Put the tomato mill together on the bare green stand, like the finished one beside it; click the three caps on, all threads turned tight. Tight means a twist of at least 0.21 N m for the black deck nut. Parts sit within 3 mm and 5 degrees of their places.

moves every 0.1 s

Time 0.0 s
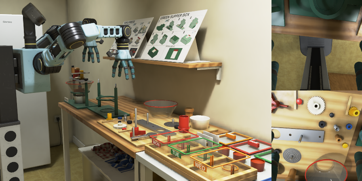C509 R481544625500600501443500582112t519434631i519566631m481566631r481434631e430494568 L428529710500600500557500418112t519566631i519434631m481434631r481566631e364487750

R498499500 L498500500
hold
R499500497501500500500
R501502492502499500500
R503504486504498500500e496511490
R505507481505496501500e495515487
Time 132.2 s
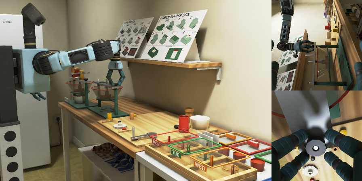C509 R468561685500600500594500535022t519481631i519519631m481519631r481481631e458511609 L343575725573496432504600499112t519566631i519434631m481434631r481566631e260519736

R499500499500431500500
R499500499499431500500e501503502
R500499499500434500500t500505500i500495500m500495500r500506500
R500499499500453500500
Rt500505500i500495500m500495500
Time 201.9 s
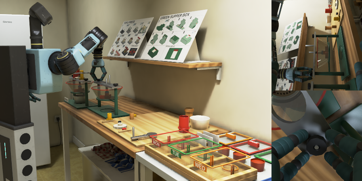C509 R435561744500600500400500499022t519481631i519519631m481519631r481481631e444494669 L339575712588496452504600500112t519566631i519434631m481434631r481566631e256519702

R500499498500429500500
R500500499500429500500
R500500499500429500500
R500500499500430501500
R500499498500430501500
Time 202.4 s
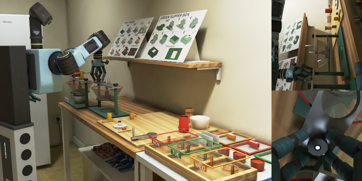C509 R435561744500600500452500412022t519481631i519519631m481519631r481481631e448499669 L339575712588496452504600500112t519566631i519434631m481434631r481566631e256519702

R500499498500429500500
R500500498501429500500
R500500498501429500500
R500500498500429500500e503506501
R500499498500433500500t500505500i500495500m500494500r500505500
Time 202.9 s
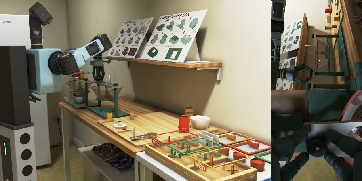C509 R435561744500600500553500415021t519481631i519519631m481519631r481481631e451503669 L339575712588496452504600500112t519566631i519434631m481434631r481566631e256519702

R500499499500453500500
R500499499500475500500t500505500i500495500m500494500r500505500
R500499499500492500500t500505500i500494500m500494500r500505500
Rt500505500i500495500m500494500r500505500
R500500498t500505500i500495500m500499500r500505500
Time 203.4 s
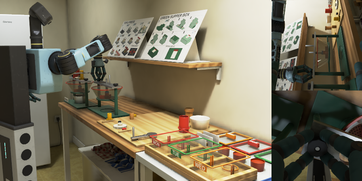C509 R435561744500600500577500436005t519490631i519511631m481512632r481488631e451504669 L339575712588496452504600500112t519566631i519434631m481434631r481566631e256519702

Rt500505500i500494500m500500499r500500499
Rt500505500i500494500r500500499
R500500499500504500500t500501500i500497499m500496499r500503499
R500499498500523500500t500511493i500481489m500478489r500522490
R500499498500546500500t500521486i500468477m500464477r500535478
